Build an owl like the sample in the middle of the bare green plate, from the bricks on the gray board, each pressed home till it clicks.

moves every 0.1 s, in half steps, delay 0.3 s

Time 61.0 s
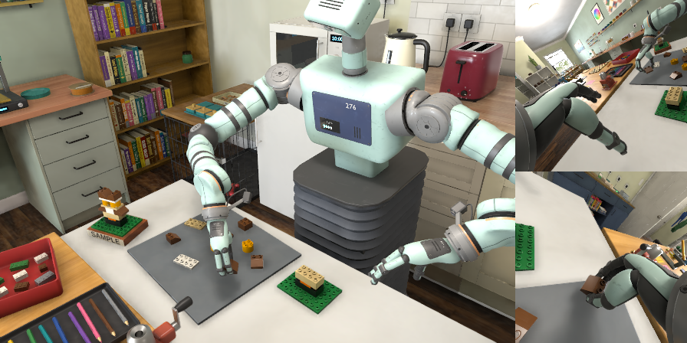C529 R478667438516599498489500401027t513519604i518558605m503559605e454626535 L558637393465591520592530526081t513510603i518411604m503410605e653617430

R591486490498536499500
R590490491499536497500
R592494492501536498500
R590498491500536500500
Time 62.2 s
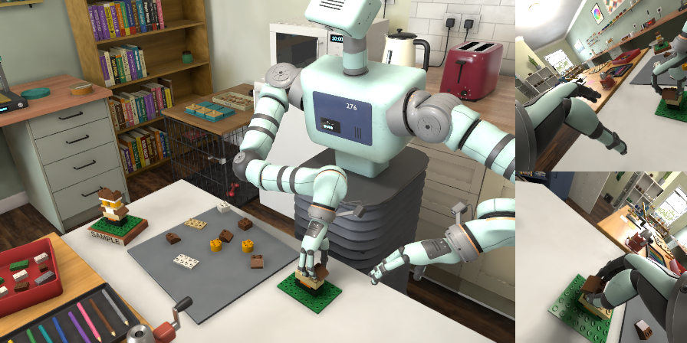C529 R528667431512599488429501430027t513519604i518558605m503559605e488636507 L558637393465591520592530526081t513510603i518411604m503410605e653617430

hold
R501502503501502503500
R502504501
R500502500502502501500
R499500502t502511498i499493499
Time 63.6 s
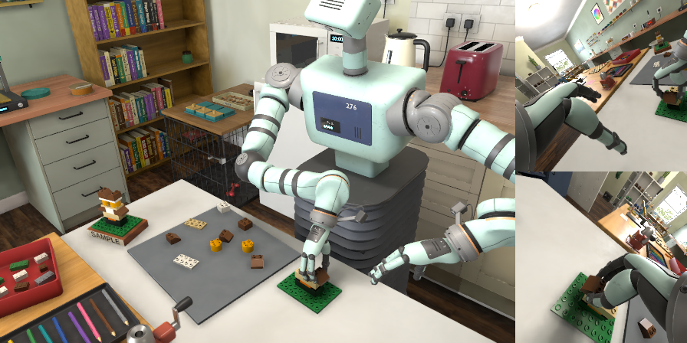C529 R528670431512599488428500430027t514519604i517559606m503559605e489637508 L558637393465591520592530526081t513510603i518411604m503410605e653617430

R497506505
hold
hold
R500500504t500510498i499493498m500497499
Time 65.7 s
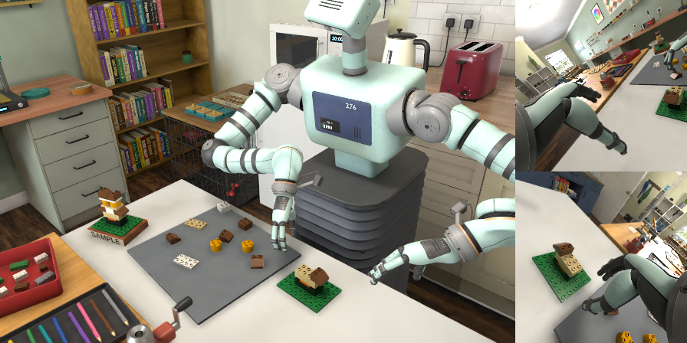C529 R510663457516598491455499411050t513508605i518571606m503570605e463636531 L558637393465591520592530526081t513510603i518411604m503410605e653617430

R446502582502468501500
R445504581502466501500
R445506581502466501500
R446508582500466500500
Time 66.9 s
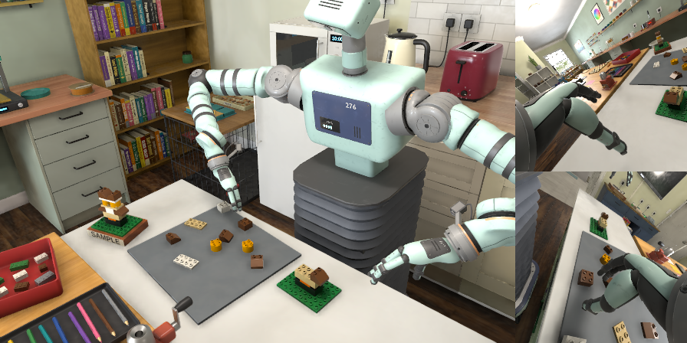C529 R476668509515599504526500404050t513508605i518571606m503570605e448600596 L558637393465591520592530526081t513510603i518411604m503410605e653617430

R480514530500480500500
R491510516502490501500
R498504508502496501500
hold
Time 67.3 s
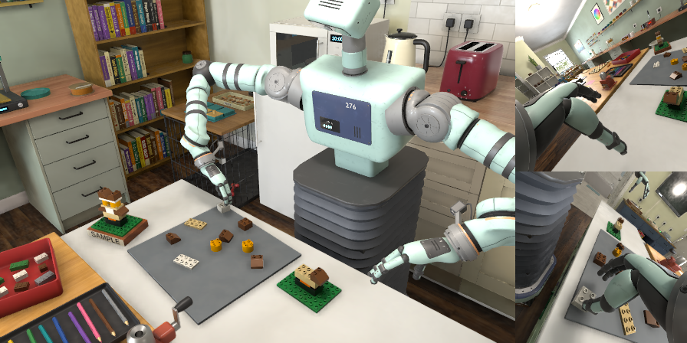C529 R465672524514599506549499413050t513508605i518571606m503570605e451594603 L558637393465591520592530526081t513510603i518411604m503410605e653617430

hold
R502516501t500503500i500498500m500498501
R502534501t500505500i500495500m500495501
R500532500t500505500m500495500
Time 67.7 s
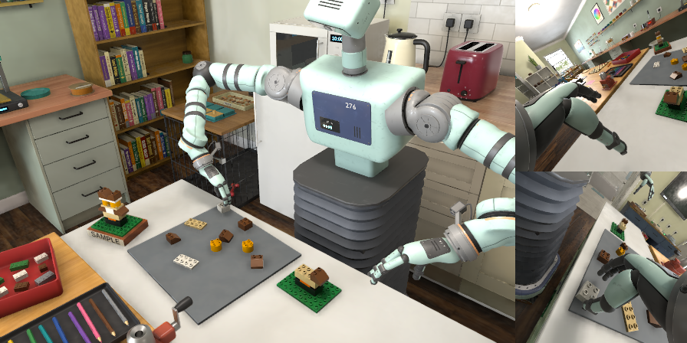C529 R465674525513599507551500414050t513508605i518571606m503570605e451595603 L558637393465591520592530526081t513510603i518411604m503410605e653617430

R500522500t500505500i500495500m500495500
R503510502t500504500i500495500m500494500
Rt500504500i500494500
Rt500504500i500494500m500495500
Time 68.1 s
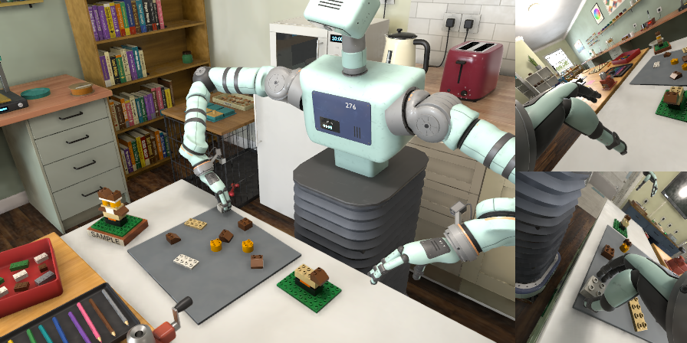C529 R465679525513599508551500414043t513511605i518567606m503567606e451599602 L558637393465591520592530526081t513510603i518411604m503410605e653617430

Rt500504500i500494500m500494500
Rt500505500i500494500m500494500
Rt499500500i500496500m500499500
Rt500505499i500497499m500499499
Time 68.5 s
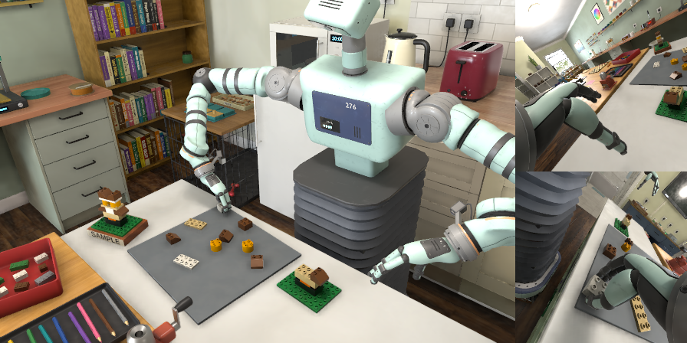C529 R465681525513599508551500414032t513516605i518561606m503561606e451600602 L558637393465591520592530526081t513510603i518411604m503410605e653617430

Rt500510498i500496499m500498499
Rt501513497i500494498m500497498
hold
R500496500t501512498i499492498m500495499
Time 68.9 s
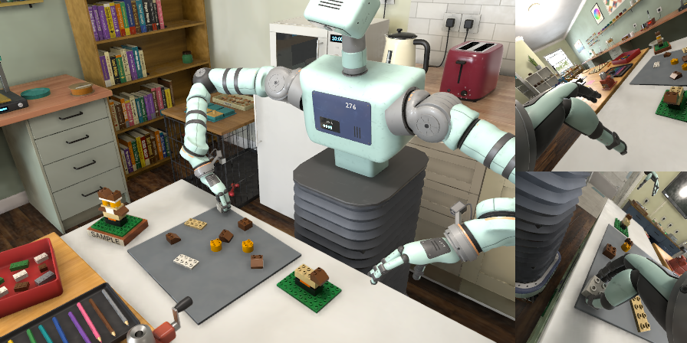C529 R465681525513599508551500414029t513516605i518557606m503558606e451600602 L558637393465591520592530526081t513510603i518411604m503410605e653617430

R504488498
R507476492
R517468478500506500500
R527464460500516500500
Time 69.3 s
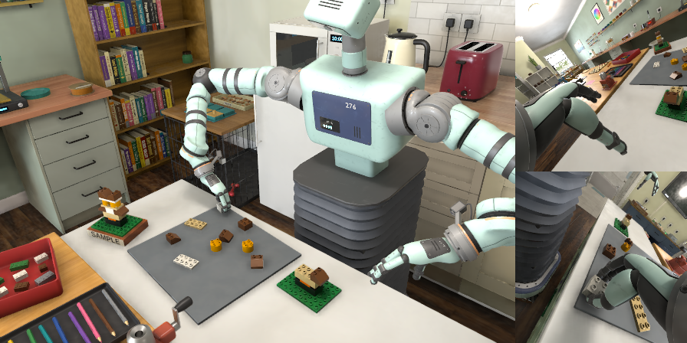C529 R465681525513599508551500414027t513518604i518558605m503558605e451600602 L558637393465591520592530526081t513510603i518411604m503410605e653617430

R540462442500526500500
R549464429500532500500
R552470424500536500500
R553474422498538499500
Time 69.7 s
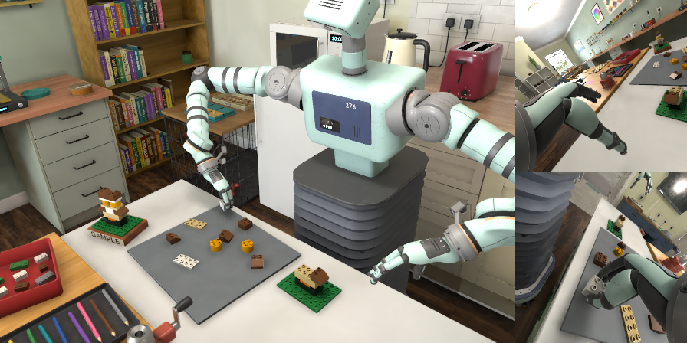C529 R469674518513599507544501410027t513518605i517557605m503557606e450598601 L558637393465591520592530526081t513510603i518411604m503410605e653617430

R553476422498538499500
R553480422498538499500
R554482420497538501500
R554482420497538501500
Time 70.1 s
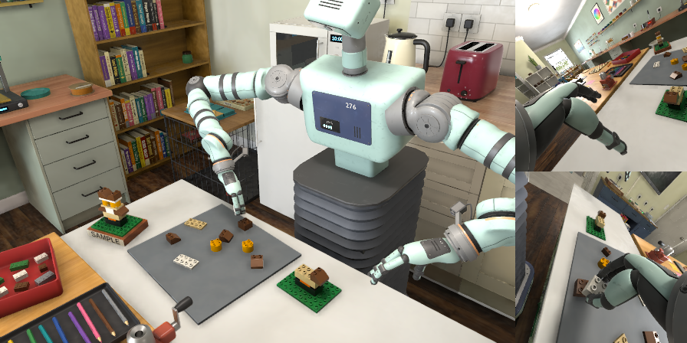C529 R481668501514599503519501402027t513518605i517557605m503557606e446604590 L558637393465591520592530526081t513510603i518411604m503410605e653617430

R554484420500538500500
R554488420500538500500
R554490420498538499500
R555492423498538499500
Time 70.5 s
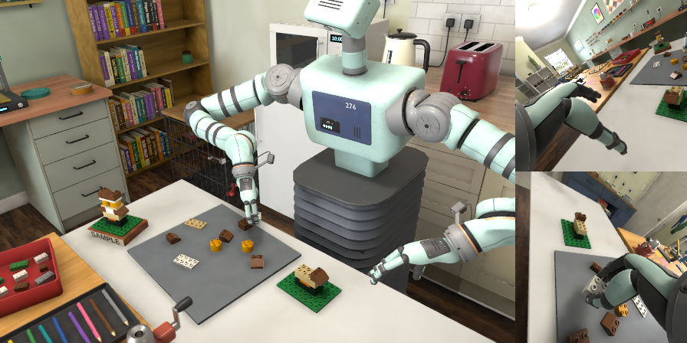C529 R493665482514599499490500400027t513518605i517557605m503557606e445620571 L558637393465591520592530526081t513510603i518411604m503410605e653617430

R555494423500538500500
R555496423500536500500
R554498420500536500500
R553502422500536500500
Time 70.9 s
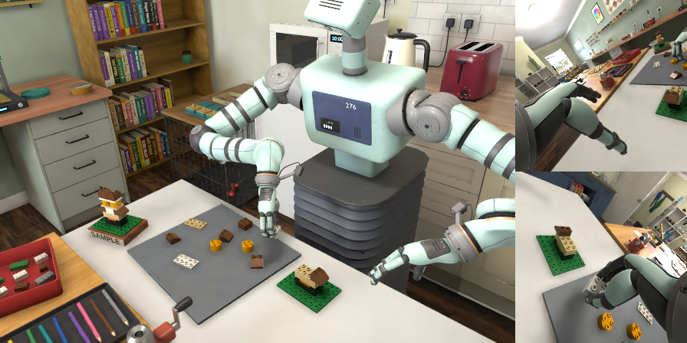C529 R505663464514599494462500407027t513518605i517557605m503557606e453630544 L558637393465591520592530526081t513510603i518411604m503410605e653617430

R548508431500534500500
R542514443500532500500
R529516461500524500500
R517516478498514499500
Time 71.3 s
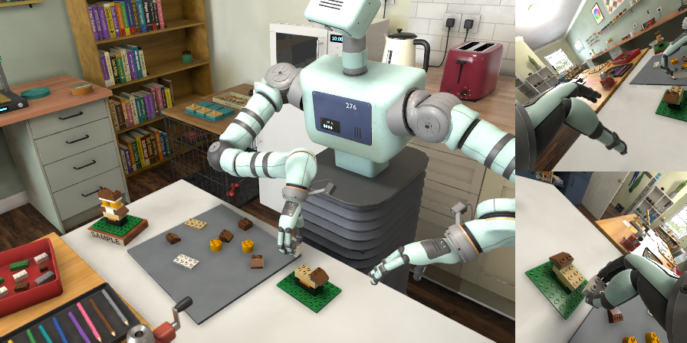C529 R516663446512599491439500421027t513518605i517557605m503557606e469634520 L558637393465591520592530526081t513510603i518411604m503410605e653617430

R507512492
R500508500
R499504502500500500500
hold
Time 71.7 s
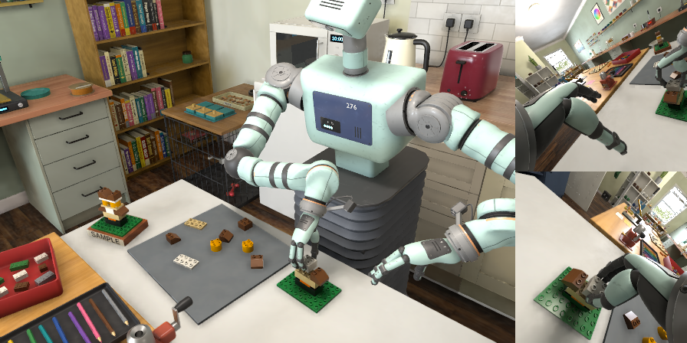C529 R522667437510599489427500431027t513518605i517557605m503557606e481635511 L558637393465591520592530526081t513510603i518411604m503410605e653617430

hold
R503500499502498501500
R505504496501496503500
R504504498
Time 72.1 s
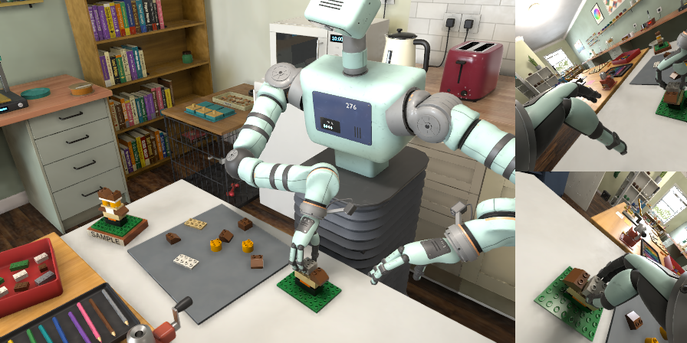C529 R522668437510599489427500431027t513518605i517557605m503557606e482636511 L558637393465591520592530526081t513510603i518411604m503410605e653617430

R502500501500500500500
R501500503
R501502503
hold
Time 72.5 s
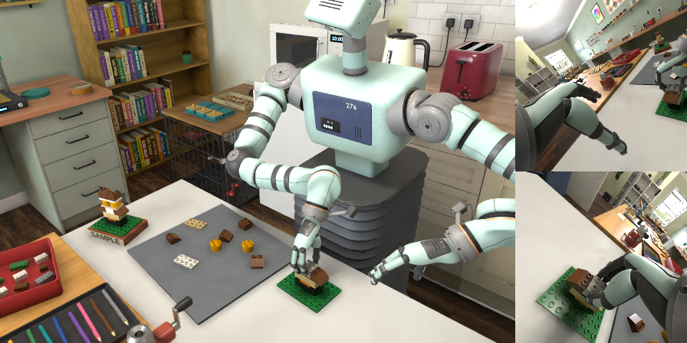C529 R523669436509599490428499430027t513518605i517557605m503557606e483635510 L558637393465591520592530526081t513510603i518411604m503410605e653617430

hold
Rt501515497i500491498m501494498
R501502503498500499500t502524493i500485496m501491497
R500506504t502528491i500482494m501490496
R500508504t502529490m500489496
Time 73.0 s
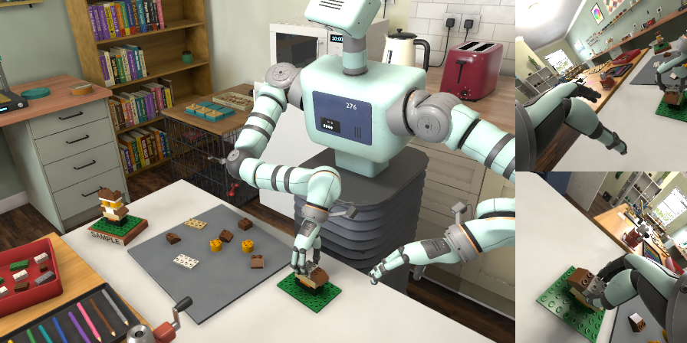C529 R523670436509599490428500430027t513518605i517557605m503557606e483635510 L558637393465591520592530526081t513510603i518411604m503410605e653617430

R499512502i499482494
R499510502e497496498
hold
R499510502
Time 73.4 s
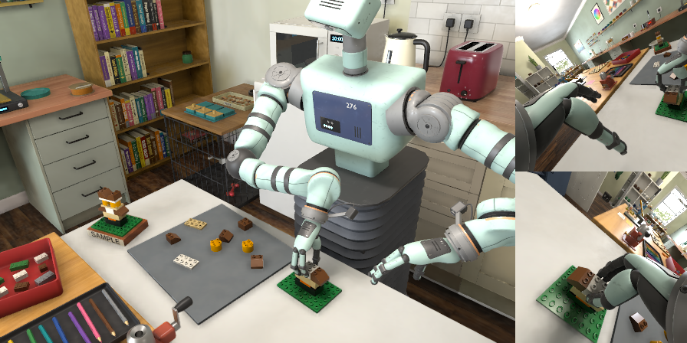C529 R523671436510599489428499430026t513519605i518557605m503557605e483636510 L558637393465591520592530526081t513510603i518411604m503410605e653617430

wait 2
R501502503t501515497i499491498m500495499
R501498503500500500500t500499500i500499500m500499500
R501496503i500501500m500501500
Rt500499500i500501500m500502500
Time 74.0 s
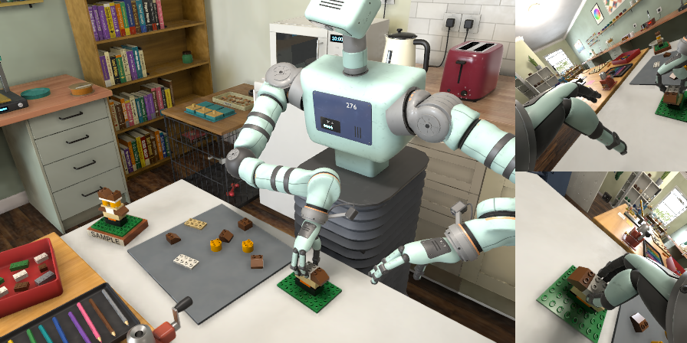C529 R523671436510599489428499430025t513519604i518557605m503557605e482635510 L558637393465591520592530526081t513510603i518411604m503410605e653617430

Rt500499500i500502500m500502500
R500494504t500498500i500503500m500503500
R494486506t500493500i500509500m500508500
R488476509t500491500i500512500m500511500
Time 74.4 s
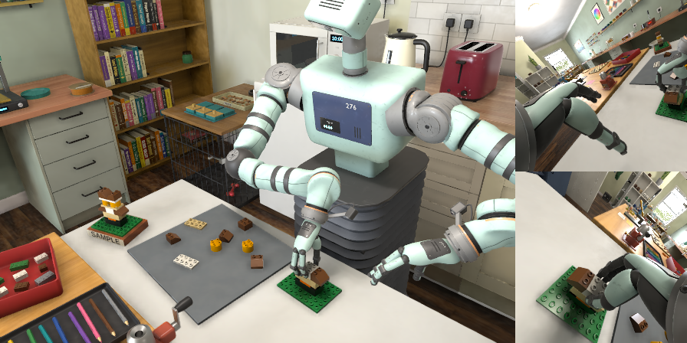C529 R523670436510599489428499430030t513516605i518558606m503558606e482635510 L558637393465591520592530526081t513510603i518411604m503410605e653617430

R471472518498508499500t500494500i500509500
R455472527498516499500
R442478534498524499500e474508526
R437486538498532499500e476512530
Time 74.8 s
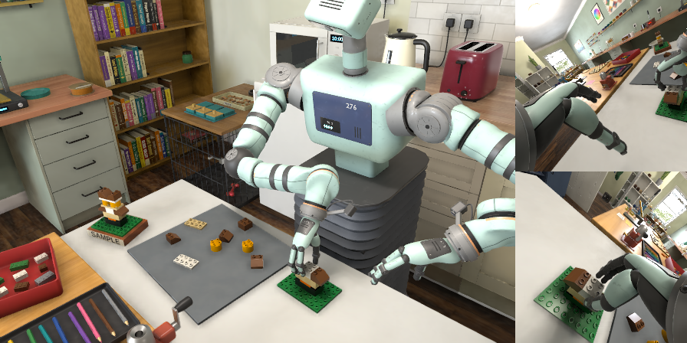C529 R522668437510599489428499430043t513511605i518566606m503566606e481635511 L558637393465591520592530526081t513510603i518411604m503410605e653617430

R436490540498534499500
R434492539497536498500
R434496539497536498500
R434498539497536501500
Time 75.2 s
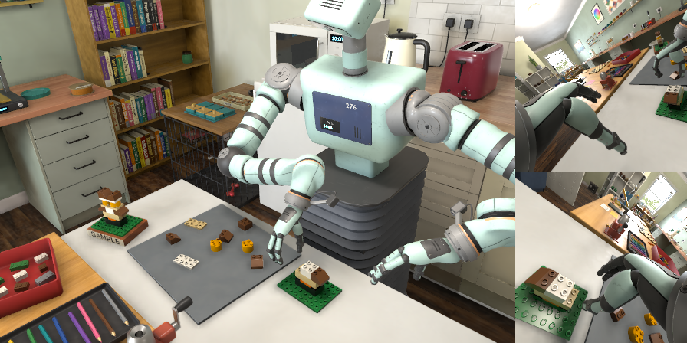C529 R510664443509599486417499444050t513508605i518571606m503571606e475637517 L558637393465591520592530526081t513510603i518411604m503410605e653617430

R434498539497536501500e493520533
R437500538496536500500e506530533
R437502538496536500500e532552537
R435502537497536501500e555562533
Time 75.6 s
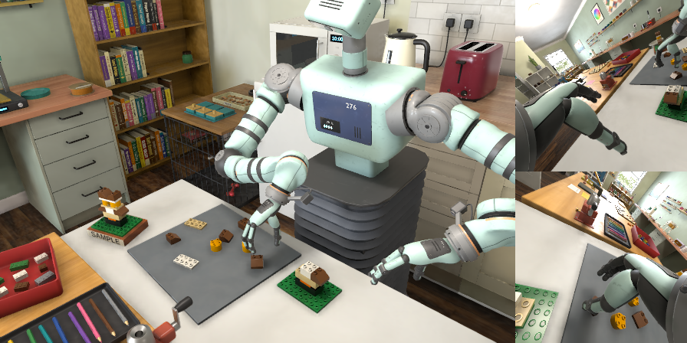C529 R495663451506598481405500468050t513508605i518571606m503571606e473643525 L558637393465591520592530526081t513510603i518411604m503410605e653617430

R434502539497536501500e567558529
R436504540497536501500e556542523
R438506541496536502500e538526517
R436508540496536502500e528518511
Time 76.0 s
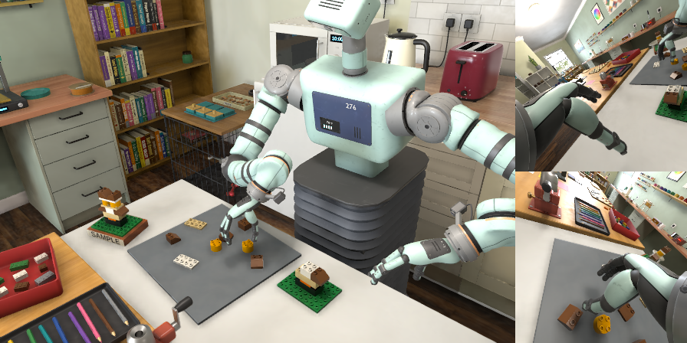C529 R481663459501597477400500494050t513508605i518571606m503571606e479653533 L558637393465591520592530526081t513510603i518411604m503410605e653617430

R435508537496536502500e521514507
R435506537496536502500e517508503
R437506538498536503500e513506501
R438508536498536503500e511502497
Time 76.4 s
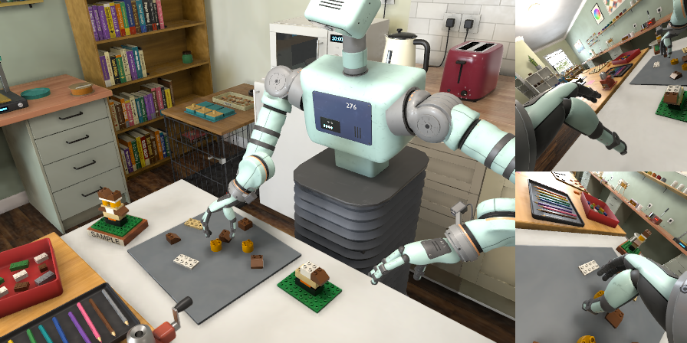C529 R466665467495597475402500522050t513508605i518571606m503571606e489660538 L558637393465591520592530526081t513510603i518411604m503410605e653617430

R437510538496536502500e509502496
R437510538496536502500e506498494
R436512535498536503500e503496490
R439514534498534503500e501494487
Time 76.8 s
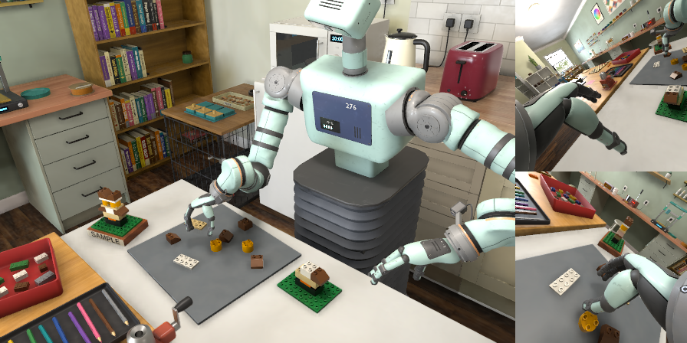C529 R451667475487596475412500547050t513508605i518571606m503571606e492662538 L558637393465591520592530526081t513510603i518411604m503410605e653617430

R445516533498532503500e501496487
R453516526498528503500e495494488
R470512517498518503500e494494494
R485508510499510502500e494498499
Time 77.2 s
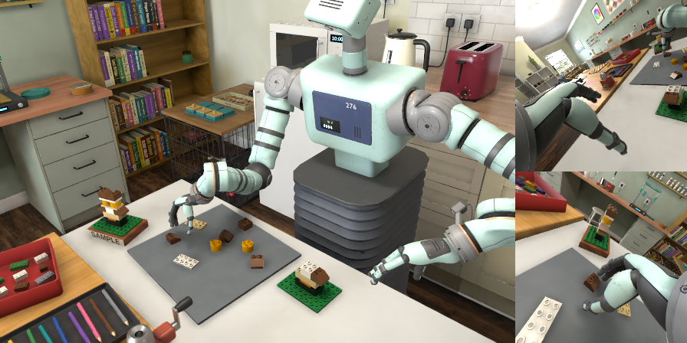C529 R437670483479595478428500569050t513508605i518571606m503571606e493661537 L558637393465591520592530526081t513510603i518411604m503410605e653617430

Re496498500
hold
R499498502
hold
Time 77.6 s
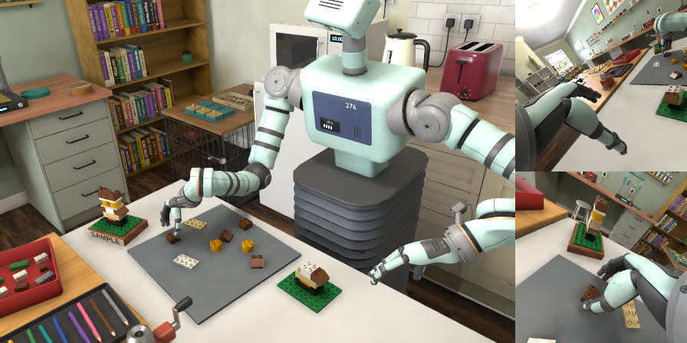C529 R430673487475595480439500579050t513508605i518571606m503571606e492661535 L558637393465591520592530526081t513510603i518411604m503410605e653617430

R501502503t500503500i500499500m501497500
R501518503t500505500i500497500m501495500
R500534504m500495500
R500532504t500505500i500496500m500494500
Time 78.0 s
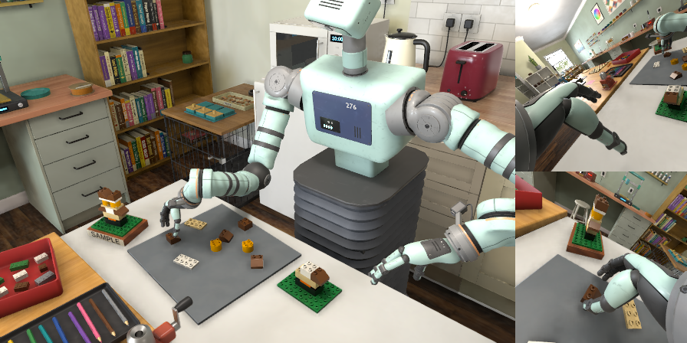C529 R429674487475595481439500579050t513508605i518571606m503571606e492660536 L558637393465591520592530526081t513510603i518411604m503410605e653617430

R501522503t500504500i500495500m500494500
R501510503t500504500i500495500m500494500
Rt500504500i500494500m500494500
Rt500504500i500493500m500494500
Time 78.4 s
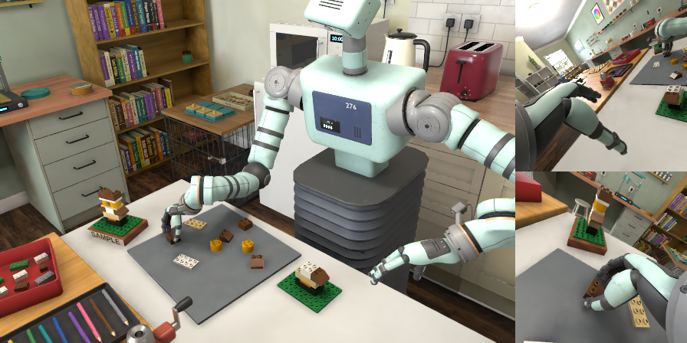C529 R429679487474595481439500579043t513512605i518568606m503566606e492661538 L558637393465591520592530526081t513510603i518411604m503410605e653617430

Rt500505500i500493500m500494500
Rt500500499i500493500m500499500
Rt500502499i500497499m500498499
Rt500507499i500496499m500497499
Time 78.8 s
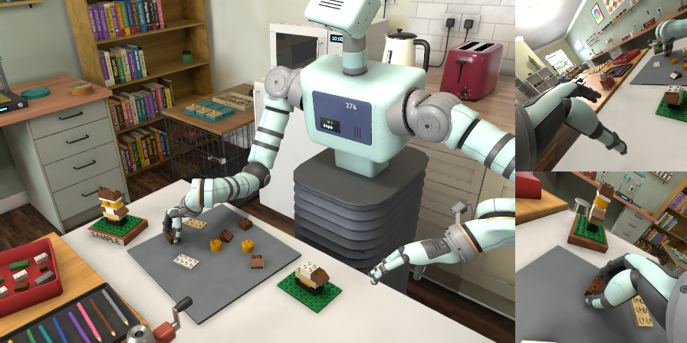C529 R430681487474595481439500579031t513516605i518561606m504559606e492662539 L558637393465591520592530526081t513510603i518411604m503410605e653617430

Rt501512498i499495498m500496499
Rt501514498i499493498m500496499
hold
Rm500495498
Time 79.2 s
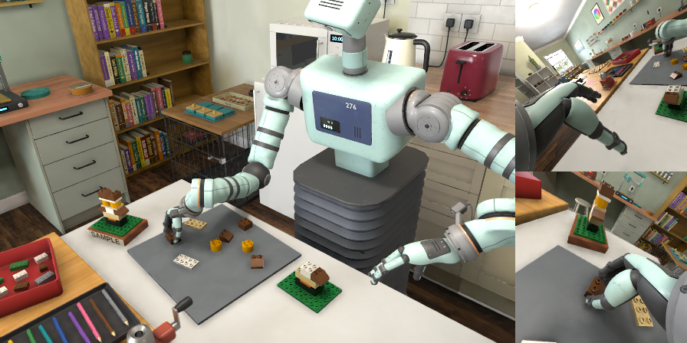C529 R430681487475595481439500579029t513516604i518557606m504557606e492662539 L558637393465591520592530526081t513510603i518411604m503410605e653617430

hold
R499498502
Rt500511498m500496499
R499498502t500509498i500495499m500497499
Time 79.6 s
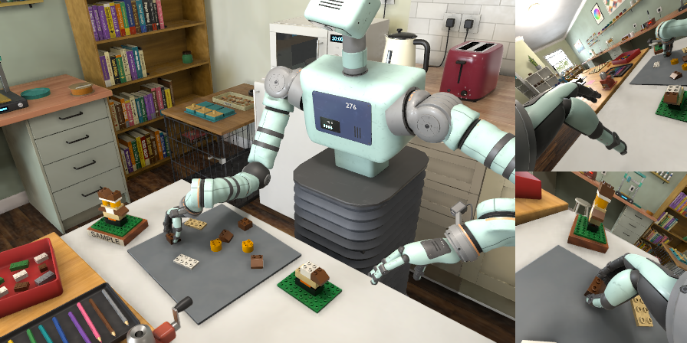C529 R430681487475595481439500579027t513517605i517557605m503557606e492662539 L558637393465591520592530526081t513510603i518411604m503410605e653617430

hold
hold
R503488499
R511476497
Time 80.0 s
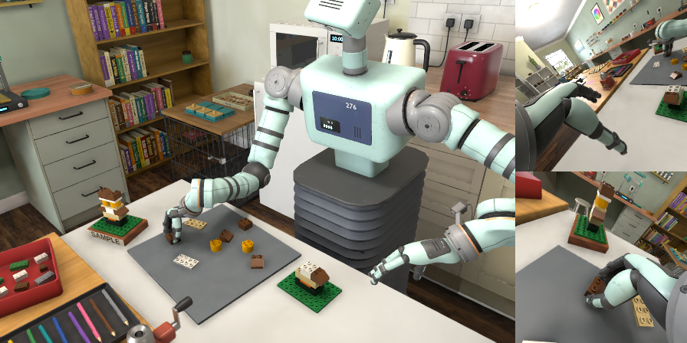C529 R429681487475595481439500579027t513517605i517557605m503557605e492662539 L558637393465591520592530526081t513510603i518411604m503410605e653617430

R527468490500492500500
R543464481500484500500
R553466475500474500500e516506500
R557470473500466500500
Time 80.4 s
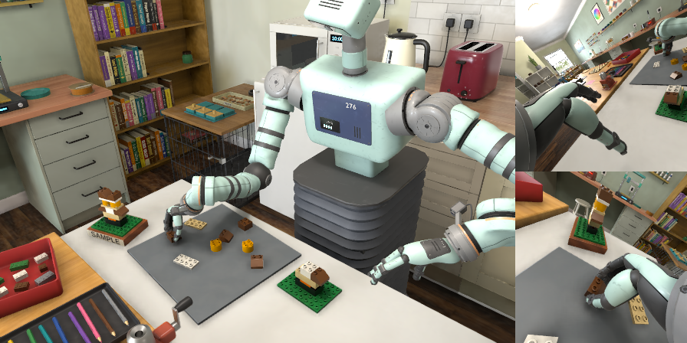C529 R431678486475595480438500579027t513517604i517557606m503557605e493661537 L558637393465591520592530526081t513510603i518411604m503410605e653617430

R560474472500462500500t500511498i500493498m500496499
R562478471500462500500t500512498
R563480469498462499500t501513498i500492498
R563482469498462499500e503504506
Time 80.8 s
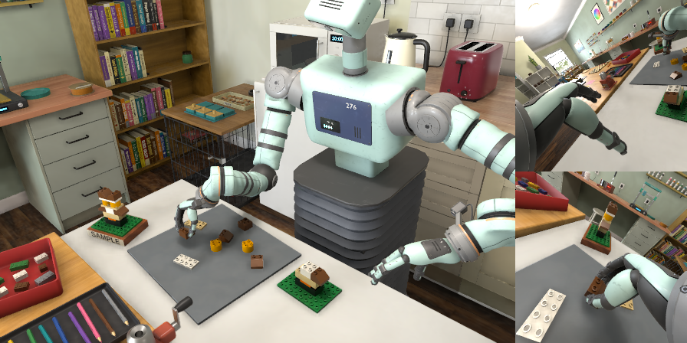C529 R443671480479595475423500564027t513517604i517557606m503557605e497663537 L558637393465591520592530526081t513510603i518411604m503410605e653617430

R561484470500464500500e497502505
R561486470501464498500e499500502
R563486469501462498500
R563486469500462500500
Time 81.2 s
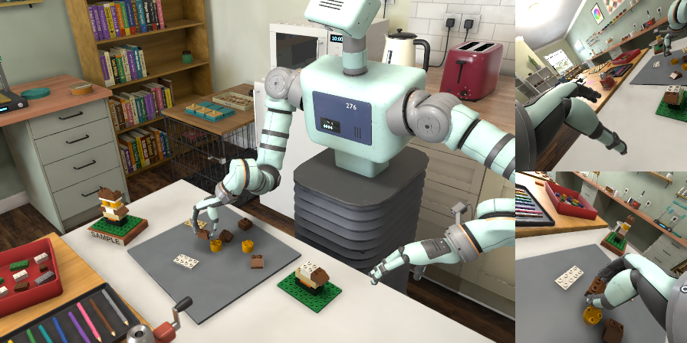C529 R458668473487594470408499539027t512517605i518557605m503557605e500665539 L558637393465591520592530526081t513510603i518411604m503410605e653617430

R563488469498462499500
R562490468498462499500e489496496
R562490468498462499500e483494493
R563492469501462498500e485492489
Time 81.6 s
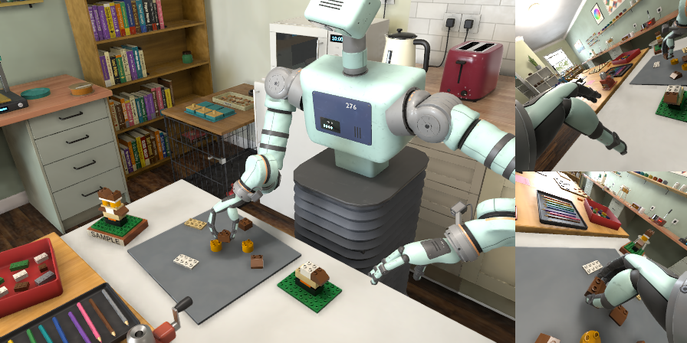C529 R472665465496595468401499511027t512518605i518557605m503557606e500665539 L558637393465591520592530526081t513510603i518411604m503410605e653617430

R563492469501462498500e486490488
R562492468498464499500e485488487
R562494468498464499500e482488483
R562496468498462499500e480486479
